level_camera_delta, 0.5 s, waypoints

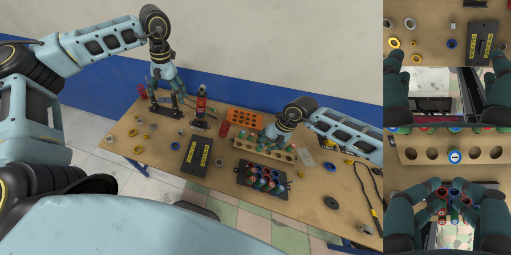R 330 508 270, -1 100 -1, 94 0 -34, 13, tips 19 -15 131, 19 15 131, -19 15 131, -19 -15 131. L -93 331 397, 0 100 0, 95 0 -32, 112, tips 19 66 131, 19 -66 131, -19 -66 131, -19 66 131. Base. Camera 1447, 0 81 58, 100 0 0

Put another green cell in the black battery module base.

R545542581501500499501t500500500i500501500m500500500r500500500 L499500500500500500500 B500500500
